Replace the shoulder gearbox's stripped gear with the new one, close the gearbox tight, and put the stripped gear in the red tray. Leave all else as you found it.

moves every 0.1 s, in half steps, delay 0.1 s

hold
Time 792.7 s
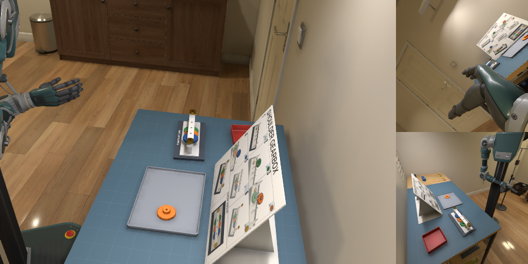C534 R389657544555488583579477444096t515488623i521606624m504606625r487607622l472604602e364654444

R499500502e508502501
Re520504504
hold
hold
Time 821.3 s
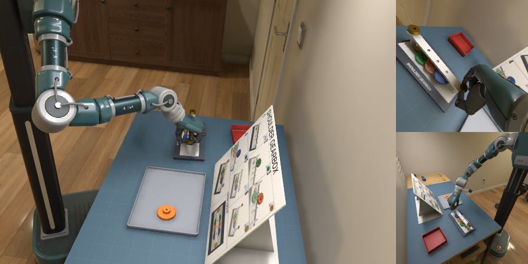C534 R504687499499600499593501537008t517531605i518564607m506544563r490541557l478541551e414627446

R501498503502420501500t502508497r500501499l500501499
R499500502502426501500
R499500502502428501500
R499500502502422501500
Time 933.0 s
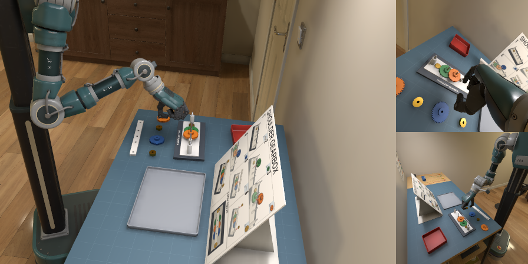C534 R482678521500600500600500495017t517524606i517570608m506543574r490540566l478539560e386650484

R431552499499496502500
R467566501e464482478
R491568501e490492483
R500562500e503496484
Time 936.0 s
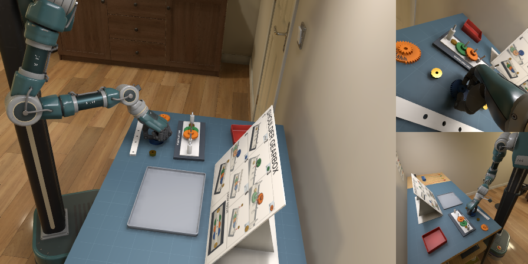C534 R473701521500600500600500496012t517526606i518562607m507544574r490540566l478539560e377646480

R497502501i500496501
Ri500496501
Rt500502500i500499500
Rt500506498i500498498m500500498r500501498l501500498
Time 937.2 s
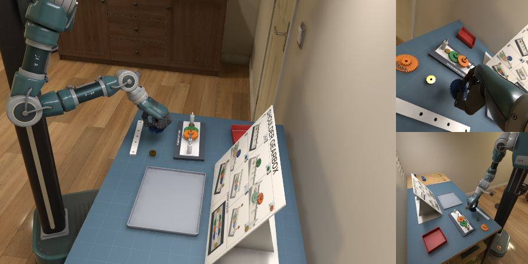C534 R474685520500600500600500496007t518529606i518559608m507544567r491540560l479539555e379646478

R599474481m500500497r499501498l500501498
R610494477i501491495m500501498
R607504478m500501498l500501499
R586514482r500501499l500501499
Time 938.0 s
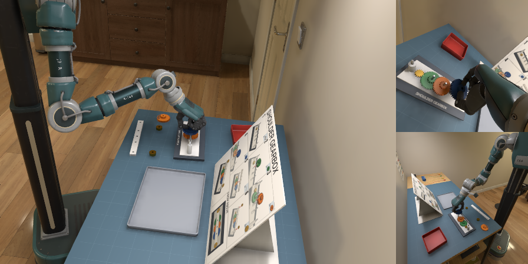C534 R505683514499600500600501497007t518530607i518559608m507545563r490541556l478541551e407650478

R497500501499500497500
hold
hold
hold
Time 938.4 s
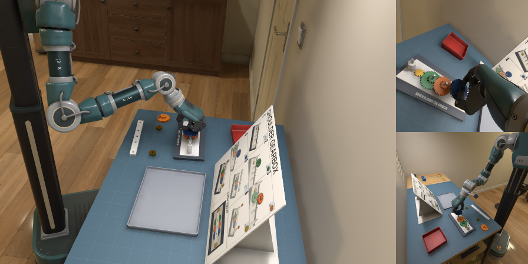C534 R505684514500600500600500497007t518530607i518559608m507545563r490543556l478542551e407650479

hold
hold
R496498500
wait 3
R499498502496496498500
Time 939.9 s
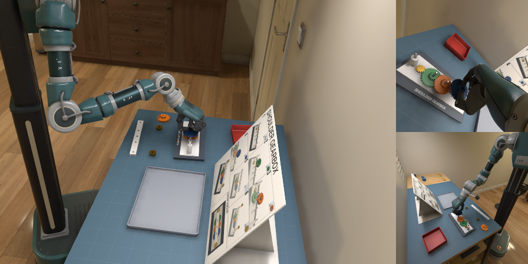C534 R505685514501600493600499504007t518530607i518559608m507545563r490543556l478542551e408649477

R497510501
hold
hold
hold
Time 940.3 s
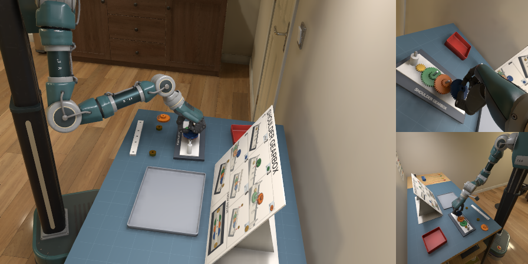C534 R505687514501600493600499504007t517530607i518560608m507545563r490543556l478542551e407649477

R497512503
R497524503
R497526503
R496520500
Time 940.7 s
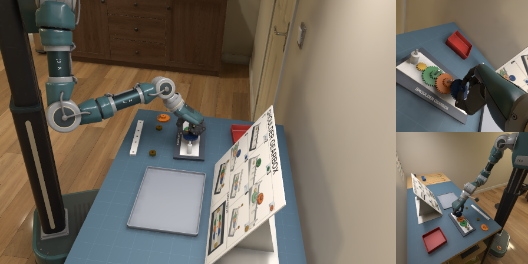C534 R505690514501600493600499503007t517530607i518560608m507545563r490543556l478542551e407650478

hold
R497504501
hold
hold
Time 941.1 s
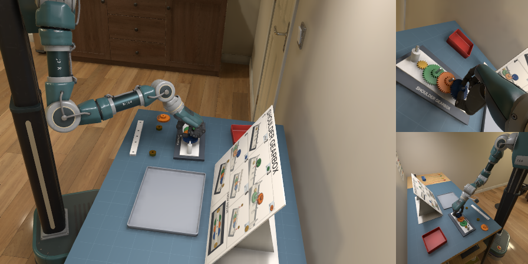C534 R505692514501600493600499503007t517530607i518560608m507545563r490543556l478542551e406650478

hold
Rt499501499i501495497
Rt500499500i500499500
Ri500501500
Rt500498500i500502500
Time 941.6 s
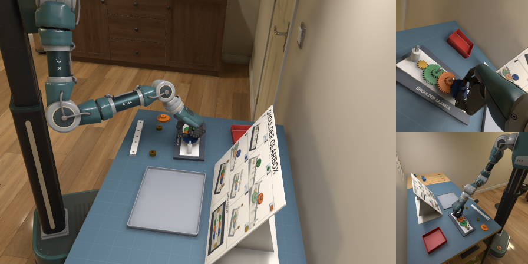C534 R505692514501600493600499504008t517530607i518560608m507545563r490543556l478542551e406650478

R497500501t500498500i500502500
Rt500497500i500503500
Rt499492500i498511500m500499504r500499504l500499503
Ri498513499m500499506
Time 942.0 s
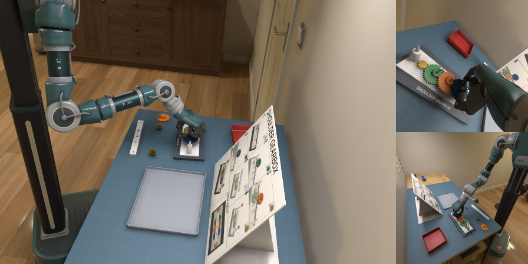C534 R505692514501600493600499504013t517526607i518563608m507545563r490543556l478542551e406650478

Ri498511499m500500506r500498507l501498506
Rm500500506l500499503
R497488501t500502499i500498500m500500506r500499506l501499505
R497468501t500503499r500500503
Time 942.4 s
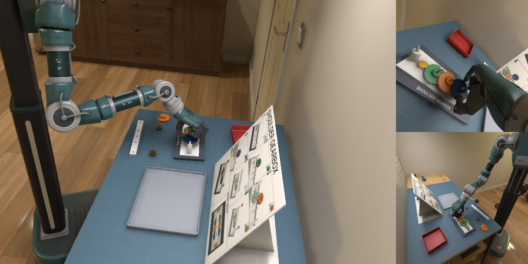C534 R505692514501600493600499504025t516520607i516576607m507544570r490541563l478540556e406650478

R490444502t501507499i501493499m500500499r500500499l501500500
R481424505503502499500t501509498i501492497m500500497r500500497l501500497
R455432509t500499500i500499500m500500501r500500501l500500501
R422460515504504502500t500496501i500503502l500500502
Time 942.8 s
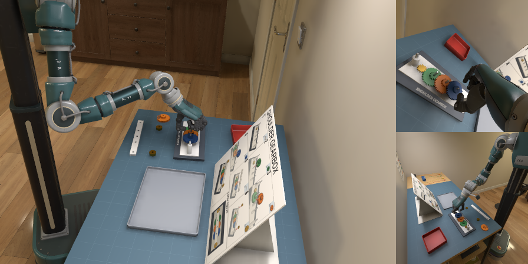C534 R503682514502600493600499503014t517527605i517569606m507544572r490541564l479540557e407649477

R396488521504502502500i499504502l500500502e418492489
R386498523504502502500l500500501
R386500523504502502500
R389500522504504502500
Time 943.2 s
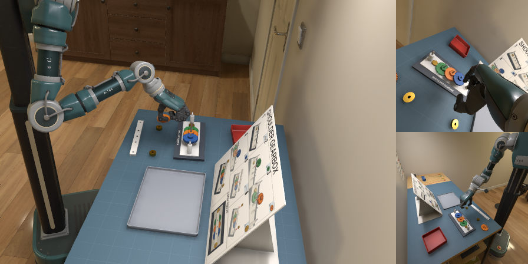C534 R482677518501600496600499501020t517523606i517571607m507544574r490541566l479539559e387647475

R390502523504504502500
R390504523504502502500
R406520521504502502500
R434548513
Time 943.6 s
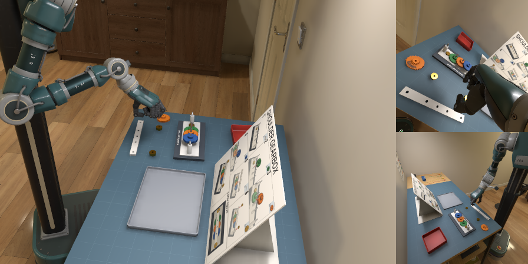C534 R463677522501600499600499499020t517523606i517571607m507544574r490541566l479539560e370642476

R466568508e463478500
R487574505e492492492
R499566502e510500487
R501558503e510502491
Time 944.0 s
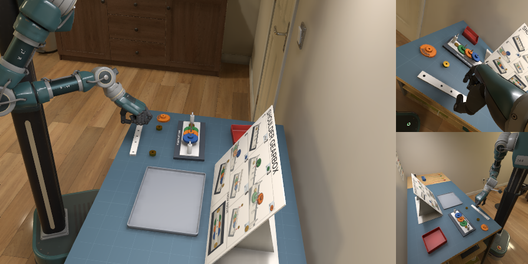C534 R454689524500600500600500498020t517523606i517571607m507544574r490541566l479539560e361637477

R501540503
R499522502
hold
hold
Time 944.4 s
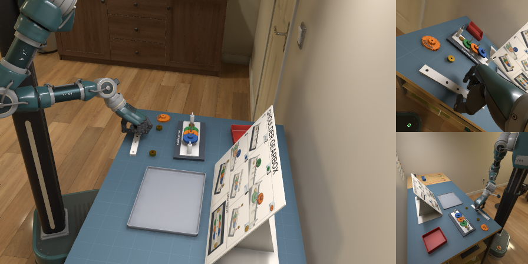C534 R454698524500600500600500499020t517523606i517571607m507544574r490541566l479539560e362637476

hold
hold
hold
R503500503
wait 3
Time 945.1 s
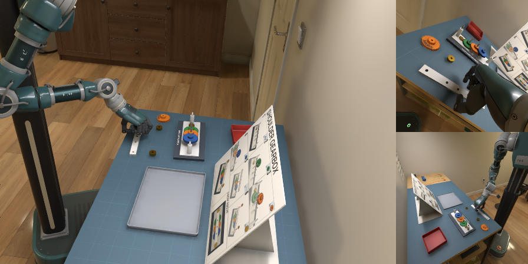C534 R454698524500600500600500498020t517523606i517571607m507544574r490541566l479539560e362638476

R499514502
R501526503500498500500
R501532503
R502526501500498500500
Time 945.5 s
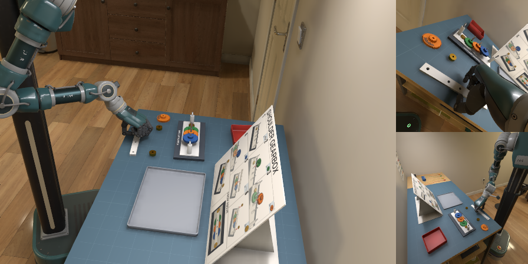C534 R454701524500600500600500499020t517523606i517571607m507544574r490541566l479539560e363638477

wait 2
R499504502
Ri500501501
hold
Rt500505500i500496501
hold
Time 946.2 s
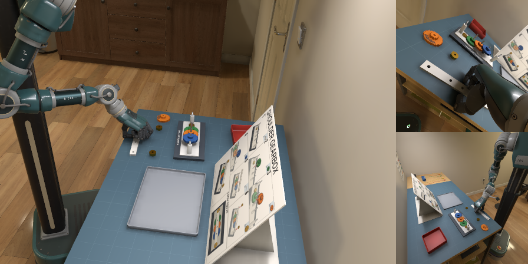C534 R454703524500600500600500500020t517523606i517571607m507544574r490541566l479539560e363638477

Ri500496501
Ri500496500
Ri500496500
Rt501502501i501496501
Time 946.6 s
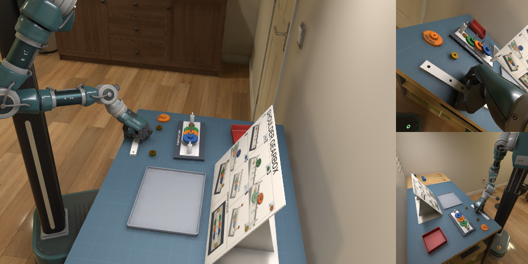C534 R455703524500600500600500500013t517527606i517567607m507544574r490541566l479539560e363638477

Rt501503501i501496501
Ri500496501
Rt500501499i500499499
Rt501506497i501495497m500500498r500500498l500500498
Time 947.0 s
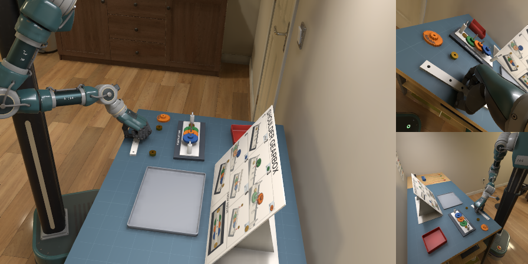C534 R454703524500600500600500500009t517529607i518563608m507544574r490541566l479539560e363638477

Rt501510495i502491495m500500497r500500497
Rt501511495i502490495m500500497l501500497
R499490502t501512495i502488495m500500497r500500497
R499470502m500500497r500500497l501501498
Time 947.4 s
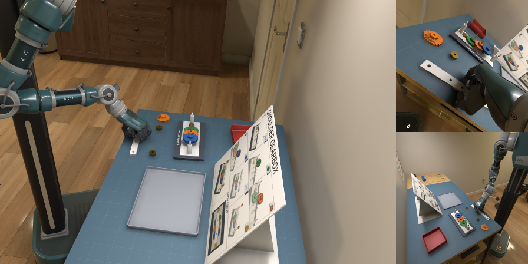C534 R454703524500600500600500500008t518530606i519563607m507544571r490541563l479539557e363638477

R501442503m500500497r500500497l500500498
R499418502m500500497r500500497l500500498
R510408502e513500484
R530412502m500500497r500501497l500501498e536516487
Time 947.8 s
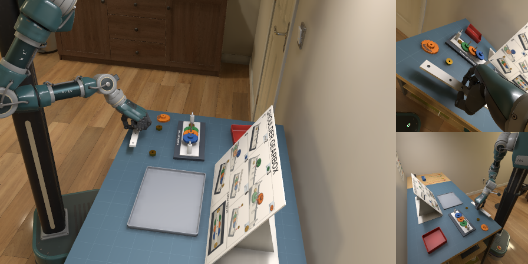C534 R454691524500600500600500500008t518530606i519563608m507544567r490540560l479540554e362637476

R558436501500502500500e566534498
R586468502m500500497l500501498
R604490501m500501498r499501498
R610500501
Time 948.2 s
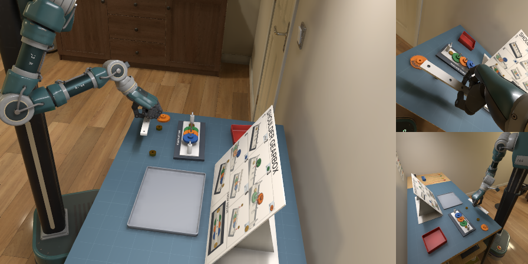C534 R467680524500600500600500499008t518530606i519563608m507544564r490541557l479541552e374643475

R608500500500502500500
R608500500
R607498499500502500500
R602498500500502500500
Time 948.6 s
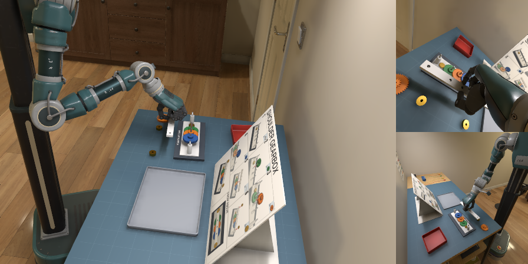C534 R489680523500600500600500498008t518530606i519563608m507545563r490542556l478541551e395650479

R582506500
R554518501
R524522499
hold
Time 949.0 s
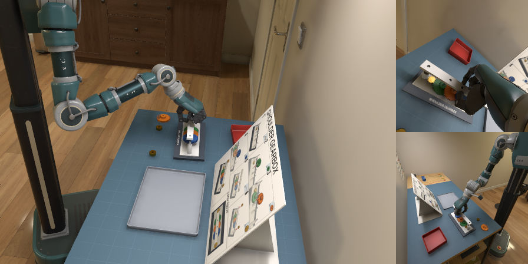C534 R505683523499600500600501497008t518530606i519563608m507545563r490542556l478541551e410651483

R497502501
hold
hold
hold
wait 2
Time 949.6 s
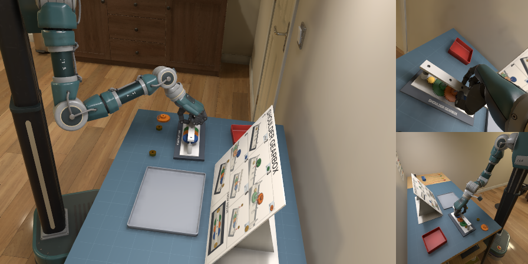C534 R505684523500600500600500497008t518530606i519563608m507545563r490542556l478541551e410651483

R496498500
hold
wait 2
R497500501499502497500
R496502500500502496500
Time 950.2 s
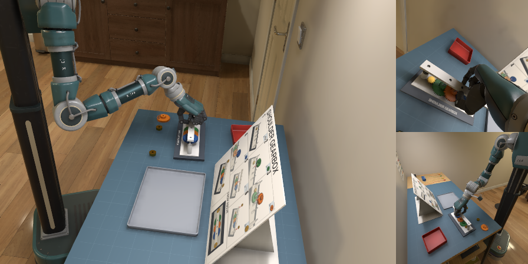C534 R505684523500600500600500497008t518530606i519563608m507545563r490542556l478541551e410651483

R495504502
R497504501499500497500
R499506502
R497508501
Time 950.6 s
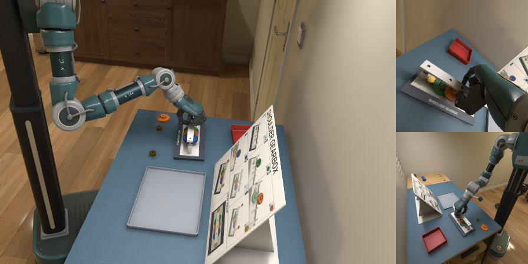C534 R505685523502600500600498496008t518530606i519563608m507545563r490542556l478541551e408652484

R497508501
R497508501
R497506501
hold
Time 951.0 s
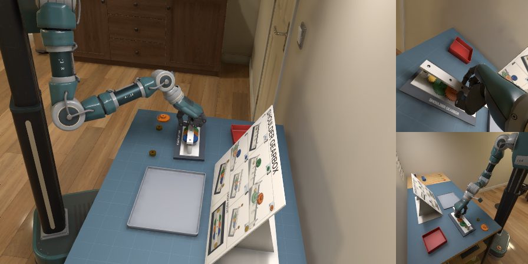C534 R505687523502600500600498496008t518530606i519563608m507545563r490542556l478541551e408652484

hold
hold
R499504502
R499510502
R497514501
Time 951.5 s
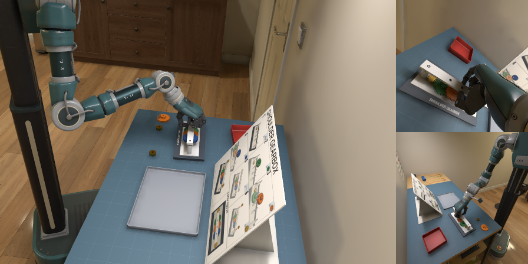C534 R505688523502600500600498496008t518530606i519563608m507545563r490542556l478541551e407652484

R497514501e500498494
R497508501
hold
hold
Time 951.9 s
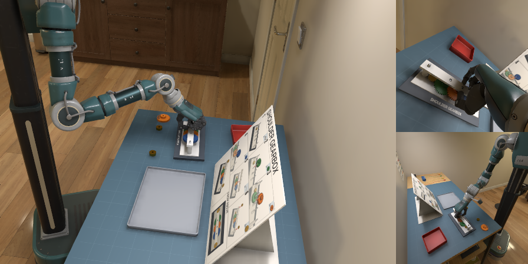C534 R505690523502600500600498496009t518530607i519563608m507545563r490542556l478541551e407652483

Rt501506498i501493497
Rt501500500i500499500
Rt500499500i500501500
Rt500498500i500502500
Rt499497500i500502500
R497500501t499497500i499503500
Rt499494501i499507500m500499504r500500503l500499502
Rt500495500i499506500m500498507r500499504l500498505
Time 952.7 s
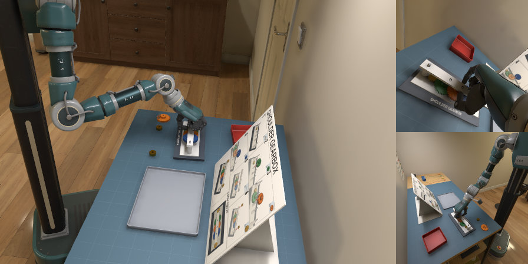C534 R505690523502600500600498496014t517526607i518567608m507545563r490542556l478541552e407652483

Rt500497500m500498507r500498507
Rm500500506
R497488501i499500500m500501504r500500504l501500502
R497470501r500500502
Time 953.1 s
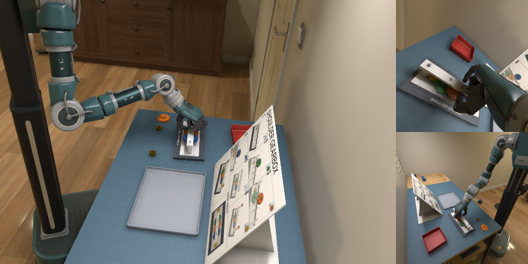C534 R505690523502600500600498496020t517522607i517572608m507543572r490540563l478539556e407652483

R491450496500500500500m499500502r500500502l501500502
R476436485
R454444470r500500501l500500502
R429470453499500502500
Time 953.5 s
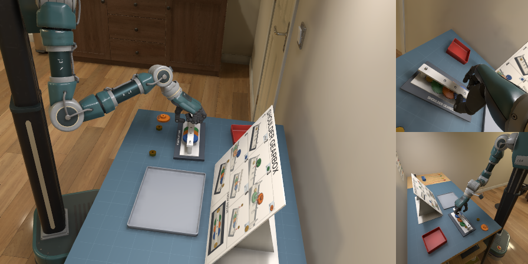C534 R502680521502600500600498496020t517522607i517572608m506543574r490540565l479539559e407651482

R415492440
R407498437501500503500
R409500438
R411504438
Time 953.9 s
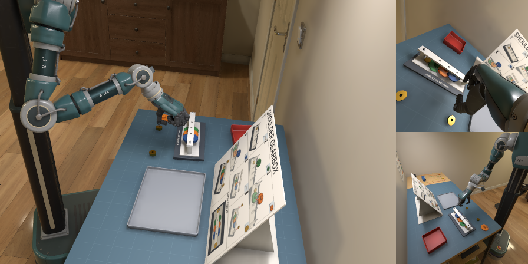C534 R485677509501600500600499496020t517522607i517572608m506543574r490540566l478539560e392646471

R422520448
R444544463
R469564480499500502500
R490570493
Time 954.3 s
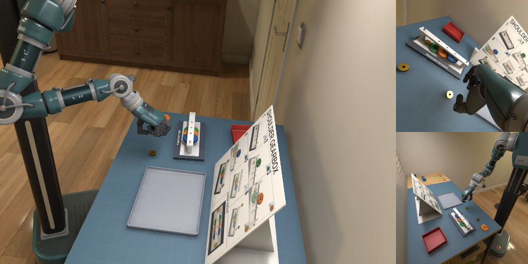C534 R471683499501600500600499496020t517522607i517572608m506543574r490540566l478539560e373636464

R497566501
R501558503
R499542502
hold
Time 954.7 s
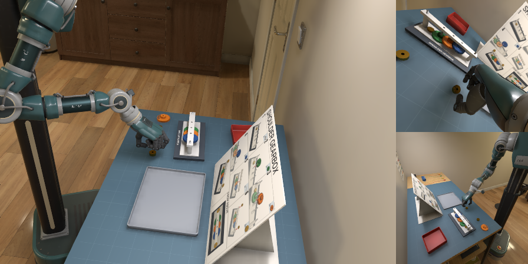C534 R471696499500600500600500496020t517522607i517572608m506543574r490540566l478539560e371637467

R499504502
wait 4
R502500501e507496490
hold
hold
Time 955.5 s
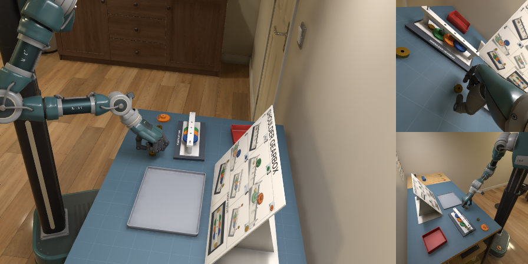C534 R471697499500600500600500496020t517522607i517572608m506543574r490540566l478539560e371637468

hold
hold
R503512503
R503524503500498500500
R503528503
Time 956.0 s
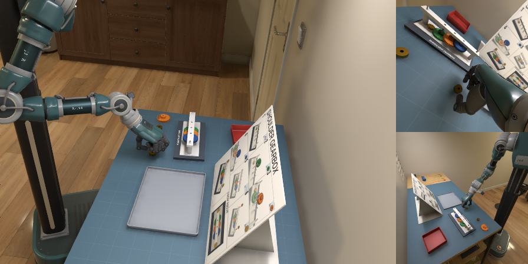C534 R471698499500600500600500496020t517522607i517572608m506543574r490540566l478539560e371637467

R501524503
hold
hold
hold
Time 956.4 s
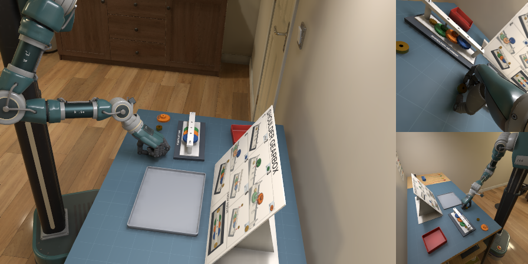C534 R472703499500600500600500497020t517522607i517572608m506543574r490540566l478539560e372639468

R499500502
hold
Rt500505500i501495500
hold
Ri500495500
Ri500495500
